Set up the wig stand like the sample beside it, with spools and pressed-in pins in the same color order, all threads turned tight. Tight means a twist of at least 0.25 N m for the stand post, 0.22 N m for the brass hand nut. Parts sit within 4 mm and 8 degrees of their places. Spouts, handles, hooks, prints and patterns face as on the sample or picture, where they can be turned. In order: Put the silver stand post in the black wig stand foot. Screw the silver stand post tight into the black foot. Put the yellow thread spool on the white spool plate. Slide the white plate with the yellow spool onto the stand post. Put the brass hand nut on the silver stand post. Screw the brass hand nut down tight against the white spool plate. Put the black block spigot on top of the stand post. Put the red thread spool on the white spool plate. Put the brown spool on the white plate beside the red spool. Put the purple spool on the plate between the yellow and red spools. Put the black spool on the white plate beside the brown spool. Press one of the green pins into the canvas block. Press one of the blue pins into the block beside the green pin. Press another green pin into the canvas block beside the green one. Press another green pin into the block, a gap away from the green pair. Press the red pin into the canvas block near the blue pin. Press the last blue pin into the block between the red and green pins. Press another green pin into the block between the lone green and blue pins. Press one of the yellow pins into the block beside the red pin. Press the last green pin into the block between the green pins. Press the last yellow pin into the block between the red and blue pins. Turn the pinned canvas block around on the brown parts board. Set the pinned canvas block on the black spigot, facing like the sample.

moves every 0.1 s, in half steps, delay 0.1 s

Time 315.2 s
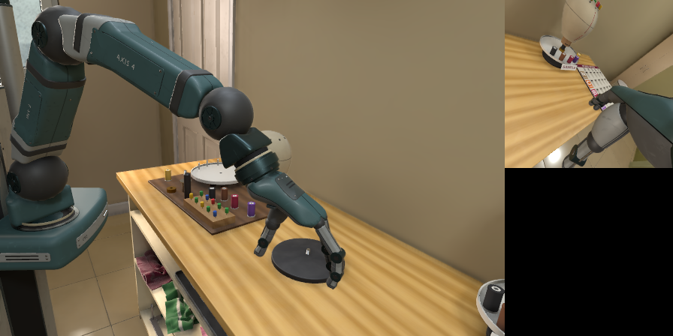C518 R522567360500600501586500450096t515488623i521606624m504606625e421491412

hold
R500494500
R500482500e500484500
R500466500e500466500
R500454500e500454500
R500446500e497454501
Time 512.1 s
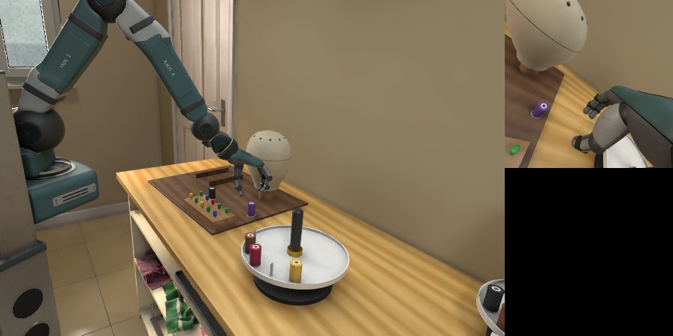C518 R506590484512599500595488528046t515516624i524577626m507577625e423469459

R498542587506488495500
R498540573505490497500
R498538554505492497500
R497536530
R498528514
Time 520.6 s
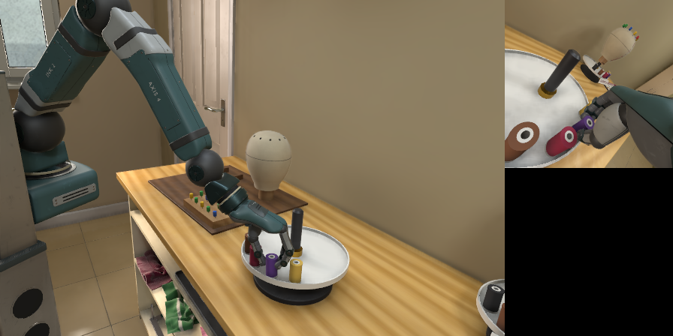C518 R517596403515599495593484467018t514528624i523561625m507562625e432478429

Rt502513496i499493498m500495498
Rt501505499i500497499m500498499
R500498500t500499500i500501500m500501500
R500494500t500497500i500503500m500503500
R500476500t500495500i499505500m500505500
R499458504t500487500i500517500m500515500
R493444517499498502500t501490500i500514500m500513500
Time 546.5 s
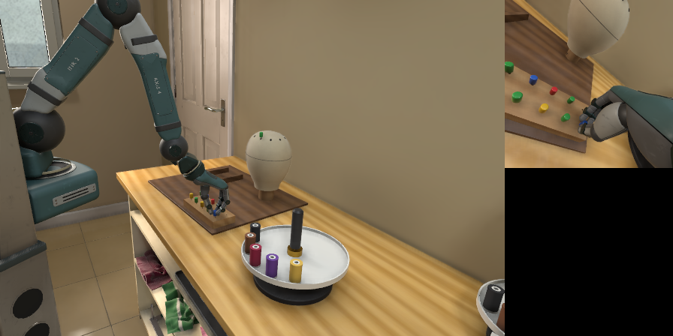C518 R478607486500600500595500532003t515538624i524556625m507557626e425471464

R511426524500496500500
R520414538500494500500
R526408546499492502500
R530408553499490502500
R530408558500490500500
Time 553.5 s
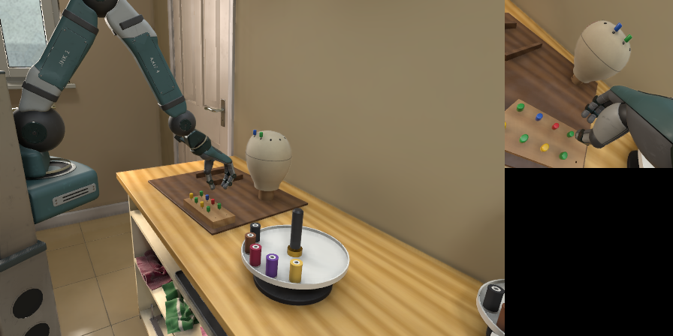C518 R480595500500600500591500542023t515528625i524566625m506566625e415465466

R494542492
R499522497
R501508498
hold
hold
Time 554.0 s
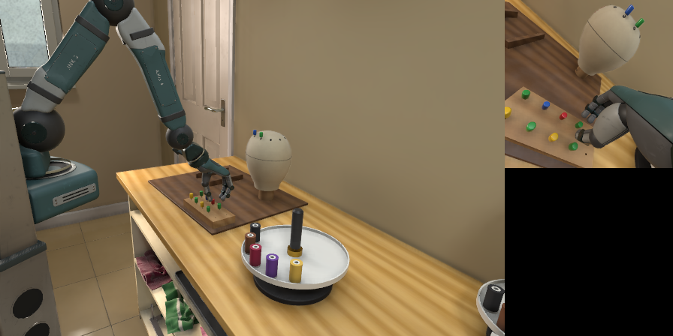C518 R479603499500600500591500542023t515528625i524566625m506566625e421470468

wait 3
R507510504t500506500i500496500m500495500
R513522506
R511530505i500496500m500495500
R504526501t500505500i500496500m500495500
R500516500t500505500i500496500m500495500
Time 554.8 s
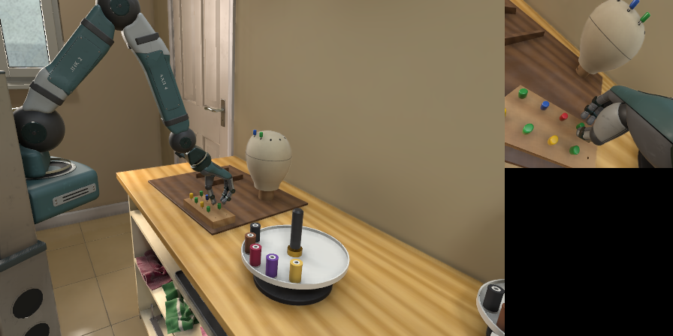C518 R480606500500600500591501542014t515533625i524562625m506562625e425473470

Rt500505500i500495500m500495500
Rt500505500i500495500m500495500
Rt500500499i500495500m500500499
Ri500495500
Rt500507498i499499499m500497498
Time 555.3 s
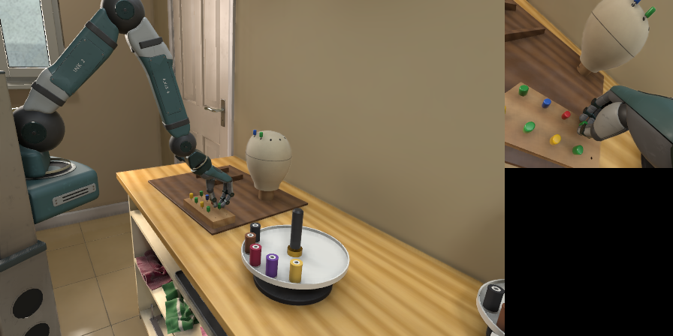C518 R480608500500600500591500542005t516536625i524556626m507557626e426474471

Rt500513497i499498499m500494499
Rt501515496i499497498m499493498
R500496500i499495498
R500482500m499492497
R502462501
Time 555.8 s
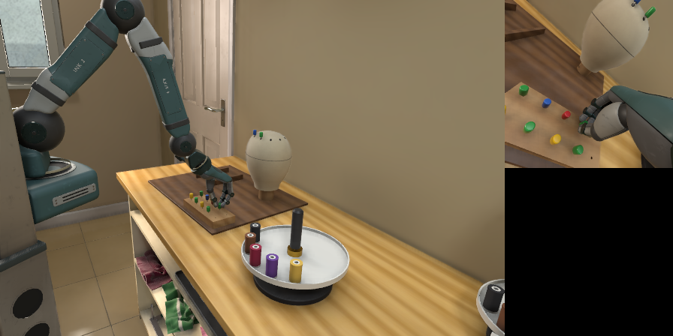C518 R480608500500600500591500542003t515539625i524556625m506557626e426474471

R511438505
R521418513
R531406522500498500500
R538402526
R545400531500498500500
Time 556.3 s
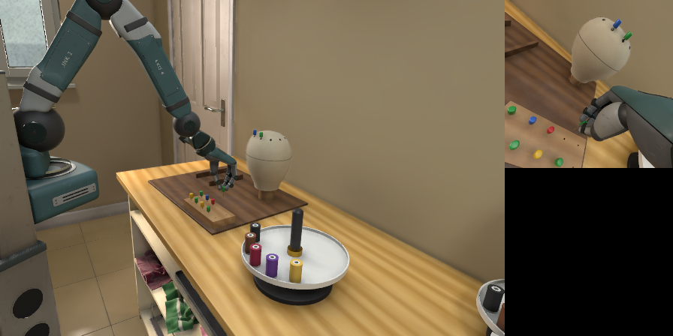C518 R484592502500600500591500542002t516539625i524556625m506557626e415466466

R546400533500498500500
R546400533500498500500
R546400533500498500500
R547400531
R549400532500498500500
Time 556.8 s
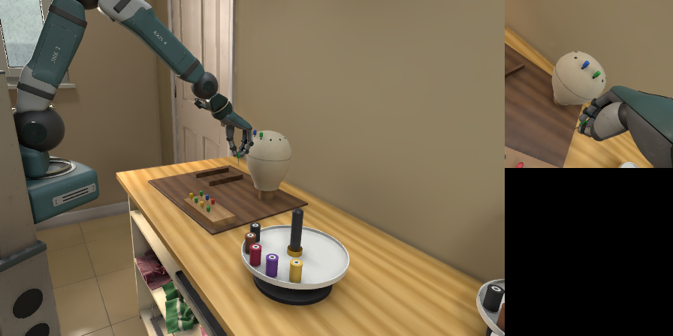C518 R496566510500600500590500544002t516539625i524556625m506557626e407462463

R549402532t500511497m500492496
R550406534
R558420541501498498500
R567442546
R566486545500498500500t501512496
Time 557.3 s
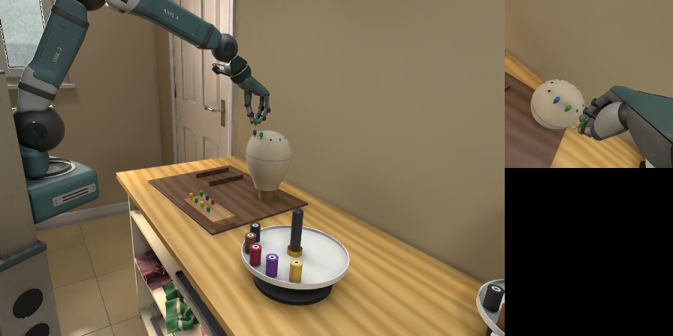C518 R509541519500600500589500545003t515538625i524556625m507557626e410463464

R553524537
R531542522t501514495m499491495
R514538510t500512496m499491496
R501522503t500511496m499492496
R500508500
